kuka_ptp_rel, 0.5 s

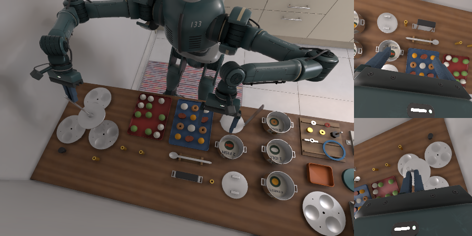R joints 105 53 -88 89 -96 77 31, 593 -285 268, 50 7 -86, 13 -99 -1, 8. L joints 119 69 -100 125 -99 85 66, 448 290 245, 49 9 -87, 17 -99 0, 110. Torso joints 344. Base. Camera 680 279 833, -31 -21 -93, -44 90 -6

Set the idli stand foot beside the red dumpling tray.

R: PTP_REL {A1 -4.19, A2 8.08, A3 -0.72, A4 19.70, A5 -4.07, A6 -3.66, A7 8.59}
R: GRIP(0.3)
L: PTP_REL {A1 -0.03, A2 -0.05, A3 -0.02, A4 -0.05, A5 -0.01, A6 -0.02, A7 0.00}
